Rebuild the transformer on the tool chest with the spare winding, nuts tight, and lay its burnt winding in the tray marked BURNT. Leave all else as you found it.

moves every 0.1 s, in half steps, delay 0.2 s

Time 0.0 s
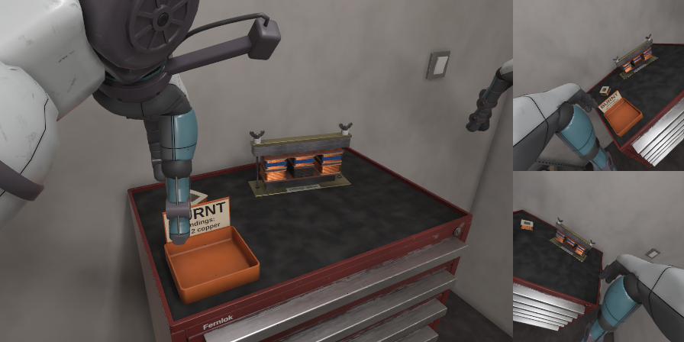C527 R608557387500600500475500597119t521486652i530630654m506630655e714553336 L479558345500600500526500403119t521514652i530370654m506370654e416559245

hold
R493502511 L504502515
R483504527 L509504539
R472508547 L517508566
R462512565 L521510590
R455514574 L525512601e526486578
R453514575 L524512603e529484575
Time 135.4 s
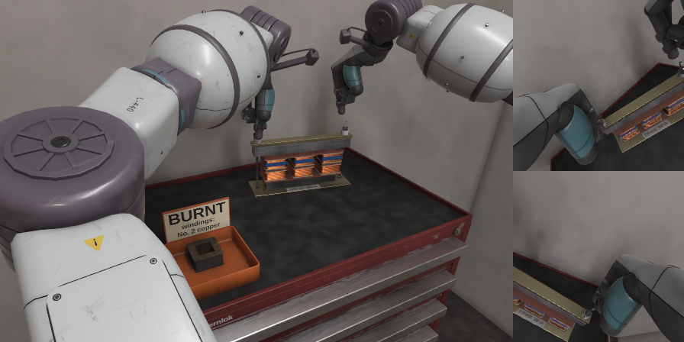C527 R560571471500600500476500597000t530554600i526560654m508554593e641553367 L504577447500600500524500403000t530445600i526442653m508446593e466542316

L483500502
L481500504i499496501
L499500498i499495502
Li498495502
L498500500i499496501
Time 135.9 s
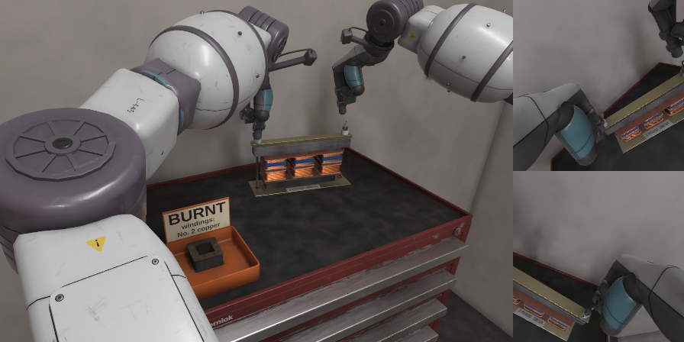C527 R560571471500600500476500597000t530554600i526560654m508554593e642553367 L503578447500600500525500403000t530446600i526440654m508446593e466542316

hold
hold
Li499496501
R501498496 L498496500
R505490487 L506488499
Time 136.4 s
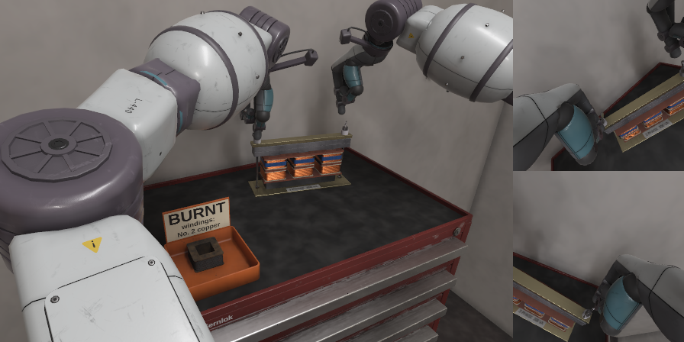C527 R560571471500600500476500597000t530554600i526560654m508554593e641553367 L503578447500600500525500403000t530446600i526441653m508446593e465542315

R512480474 L511474498500500498500
R522470462502500500500 L507456496i499496501
R527464455 L501442488i500499500
R530462454502500500500 L494434472502500500500i500501500e493464478
R527464457 L491438463504500501500
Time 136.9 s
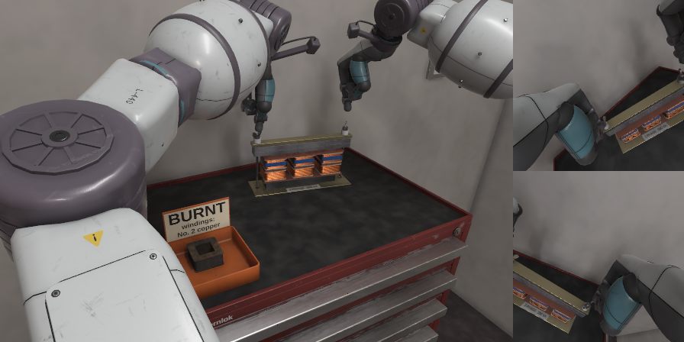C527 R564565463500600502476498597000t530554600i526560654m508554593e651552366 L504569446501600500525500403000t530446600i526439654m508446593e467539315

R521472464 L488448466
R512482476 L489466477
R506494491 L496484491500500500500
hold
R501502502500500500500
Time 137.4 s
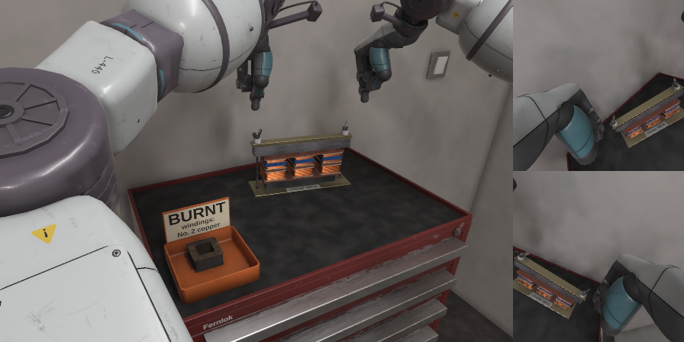C527 R569558455500600502476498597000t530554600i526560654m508554593e659549364 L502557438500600503525503403000t530445600i526440654m508446593e463533309

hold
hold
hold
hold
R500500500 L500502502
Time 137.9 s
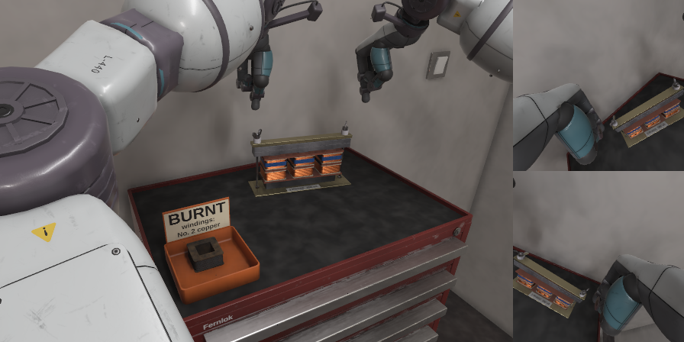C527 R569558455500600503476497597000t530554600i526560654m508554593e659549364 L502557438500600502525502403000t530445600i526440654m508446593e463533309

hold
hold
L500500500
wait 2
Lt499500506i499493502m500500503
Lt497506529i498472505m499498520
Lt494531550i500456505m498474548
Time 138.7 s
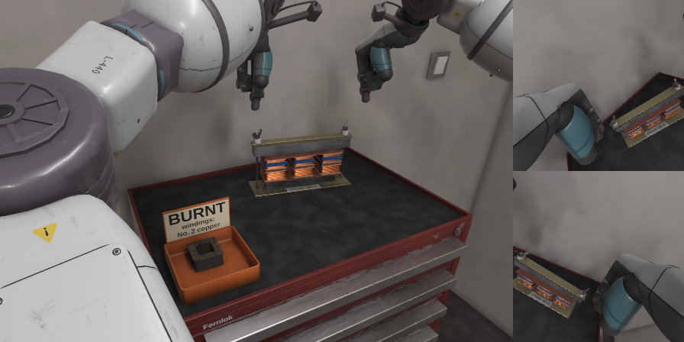C527 R569558455500600502476498597000t530554600i526560654m508554593e659549364 L502557439500600502525502403000t530445601i526439654m508446593e463533309

Lt493560546i503448500m498446555
Lt494562525i505456495m498434541
Lt497540504i505472494m499447515
Lt499518497i503484496m500471502
Lm500487499
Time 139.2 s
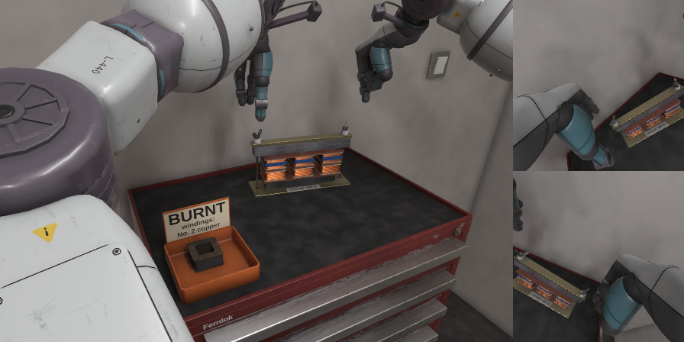C527 R569558455500600502476498597000t530554600i526560654m508554593e659549364 L502557439500600502525502403107t522507653i528378656m506382656e463533309

hold
hold
hold
Rt500501506i499507502m500500502
Rt498495529i498527505m499503520
Rt495469550i500551504m498526547
